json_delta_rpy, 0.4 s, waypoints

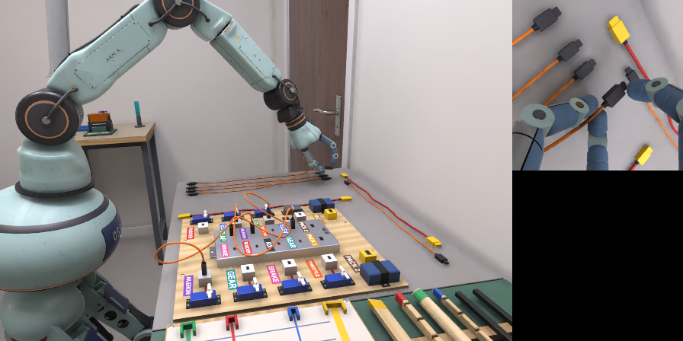R 649 94 51, 48 -4 -87, 36 -90 24, 20, tips 0 -8 147, 33 19 147, -8 4 147. Base. Camera 302 -831 367, 15 94 -31, 98 -17 -4

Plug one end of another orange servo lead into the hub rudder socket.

{"arm": {"position": {"x": 0.0, "y": -0.2, "z": -0.1}, "rotation": {"roll": -0.1, "pitch": 0.1, "yaw": 0.0}, "grip": 0.11, "thumb": {"thumb_x": 0.0, "thumb_y": 0.6, "thumb_z": -0.2}, "index": {"index_x": -8.0, "index_y": -5.0, "index_z": 0.0}, "middle": {"middle_x": 0.4, "middle_y": -0.3, "middle_z": -0.9}}, "base": {"forward": 0.1, "left": 0.0, "turn_left": 0.0}}
